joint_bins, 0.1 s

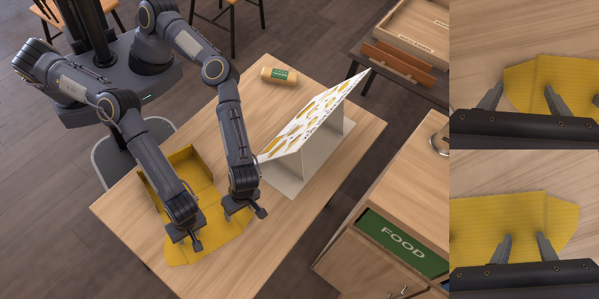R joints -23 94 -55 31 -140 -69 4, 665 -54 15, 0 0 -100, -1 -100 0, 44. L joints 5 88 39 29 -61 75 -160, 682 119 21, 0 -3 -100, 0 -100 3, 73. Torso joints 533. Base. Camera 1025 -156 1086, -45 29 -85, 54 84 0

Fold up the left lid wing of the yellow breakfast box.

128 128 128 128 128 128 128 101 128 126 128 129 129 129 129 163 128 128 128 128
